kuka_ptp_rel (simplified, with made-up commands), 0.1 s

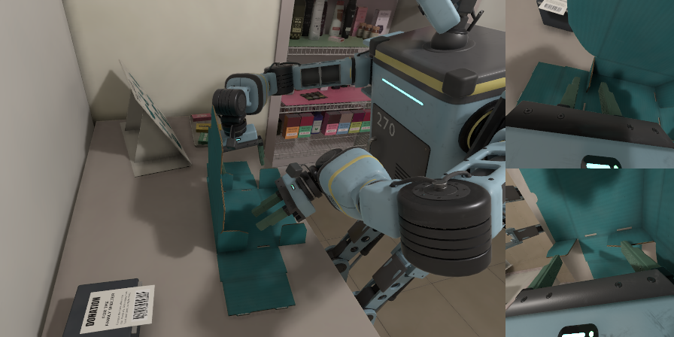R joints 91 21 -77 79 85 -102 -33, 492 -107 958, -22 -2 -98, 98 2 -22, 110. L joints 107 33 -116 127 -157 86 -68, 484 137 972, 79 6 -61, 7 -100 -1, 36. Torso joints 481. Base. Camera 619 628 1459, -18 -81 -56, -98 16 7

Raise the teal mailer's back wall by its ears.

R: PTP_REL {A1 0.04, A2 -0.01, A3 0.02, A4 -0.10, A5 0.02, A6 -0.03, A7 -0.09}
L: PTP_REL {A1 -1.12, A2 -0.43, A3 -0.39, A4 2.24, A5 -0.09, A6 2.08, A7 1.19}
L: GRIP(40.1)
